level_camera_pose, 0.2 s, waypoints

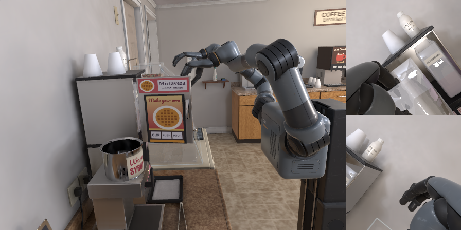R 40 123 1401, -62 78 -8, -78 -62 -8, 70, tips 16 3 124, 27 90 125, 6 91 125, -16 90 121. L 52 159 1064, -44 90 -1, 90 44 3, 3, tips 15 -31 124, 24 -50 122, 6 -51 123, -13 -52 122. Camera 712, -2 27 96, 100 6 0
R510531600438578492422438492070t500500500i500500500m500500500r500500500 L513540516456590499590544503003t500500500i500500500m500500500r500500500

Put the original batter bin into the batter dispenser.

R511530600438578492422438492070t500501500m500501500 L506537517452588500588548501000t509459480i499514494m500504497r501510495
